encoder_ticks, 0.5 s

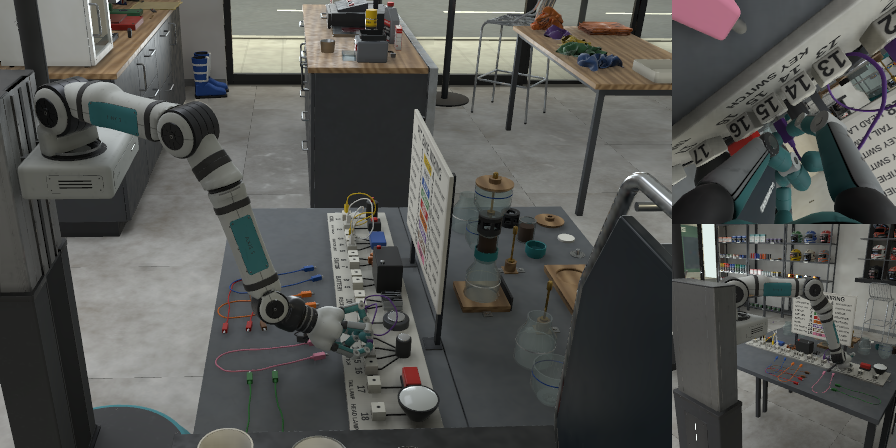R joints 34 82 75 -54 -45 23, 733 -278 58, 86 11 -49, 49 3 87, 38, tips 0 28 99, 12 2 141, 16 21 108, -16 21 108, -11 2 140. Torso joints 861. Base. Camera 561 -1636 1022, 6 90 -44, 100 -6 2
2433,2981,2903,1431,1536,2308,38,0,28,99,12,2,141,16,21,108,-16,21,108,-11,2,140,861,0,0,2048

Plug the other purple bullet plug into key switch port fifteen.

2349,2960,2987,1842,1551,2135,38,0,28,100,0,-2,135,16,22,109,-16,22,109,0,-2,135,861,0,0,2048
